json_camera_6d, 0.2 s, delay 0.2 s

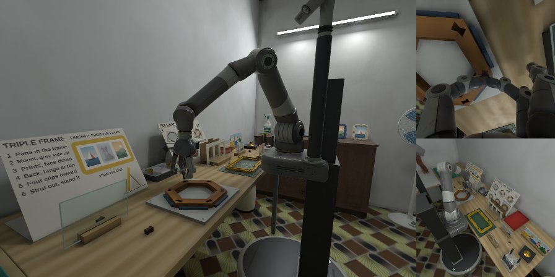R -101 170 871, -1 99 17, -49 -15 86, 5, tips 0 -17 158, 30 95 176, 0 12 161, -30 95 177. Base. Camera 361, 0 -99 -16
{"arm": {"position": [-0.101, 0.170, 0.871], "rotation": [-0.869, 0.077, -0.488, -0.494, -0.154, 0.856], "gripper": 0.005, "thumb": [0.000, -0.017, 0.158], "index": [0.030, 0.095, 0.176], "middle": [0.000, 0.012, 0.161], "ring": [-0.030, 0.095, 0.177]}, "base": [0.000, 0.000, 0.000]}

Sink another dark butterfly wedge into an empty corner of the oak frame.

{"arm": {"position": [-0.101, 0.179, 0.873], "rotation": [-0.870, 0.076, -0.487, -0.493, -0.155, 0.856], "gripper": 0.000, "thumb": [0.000, -0.011, 0.154], "index": [0.030, 0.095, 0.176], "middle": [0.000, 0.003, 0.156], "ring": [-0.030, 0.095, 0.176]}, "base": [0.000, 0.000, 0.000]}
